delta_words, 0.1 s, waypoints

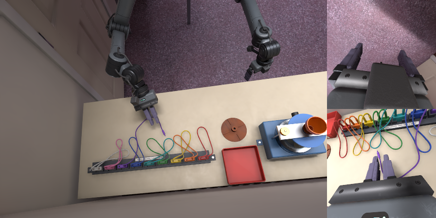R -138 799 255, 30 65 -70, -95 14 -28, 14. L 375 1009 566, 0 100 0, -90 0 -44, 94. Base. Camera 1638, -12 93 35, 99 12 0

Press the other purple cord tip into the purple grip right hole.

R right 10 down 4 away 12 tipnear 4 ccw 8 tipleft 7 L left 1 up 1 B500500500
